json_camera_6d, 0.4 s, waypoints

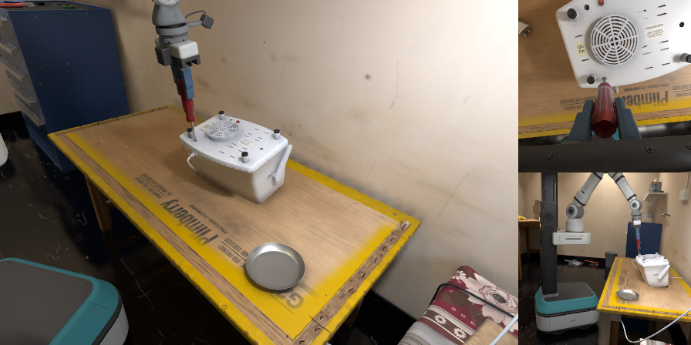R -181 -200 756, 5 79 62, 68 42 -60, 25. Base. Camera 528, 4 -85 -52
{"arm": {"position": [-0.181, -0.200, 0.756], "rotation": [0.729, -0.452, 0.514, 0.683, 0.422, -0.596], "gripper": 0.025}, "base": [0.000, 0.000, 0.000]}

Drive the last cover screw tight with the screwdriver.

{"arm": {"position": [-0.182, -0.201, 0.754], "rotation": [0.215, -0.616, 0.758, 0.975, 0.092, -0.201], "gripper": 0.000}, "base": [0.000, 0.000, 0.000]}
